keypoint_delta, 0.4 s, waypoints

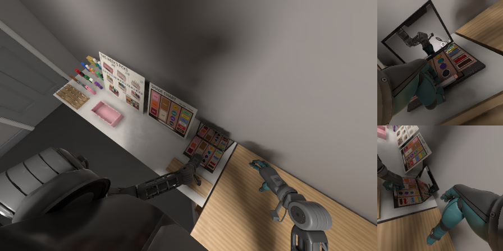R 317 633 -10, -1 100 1, -18 -1 98, 96, tips 15 -12 123, 21 106 124, 4 106 125, -13 107 122. L 62 890 81, 3 100 2, -54 4 -84, 2, tips 17 -34 106, 18 -58 108, 7 -45 63, -10 -43 55. Base. Head 35 69. Camera 896, 0 93 36, 100 0 0

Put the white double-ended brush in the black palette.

R500500500t500500500i500500500r500500500 L501500501495500492502500503t500505501i500495500m500500500r500500500 B500500500
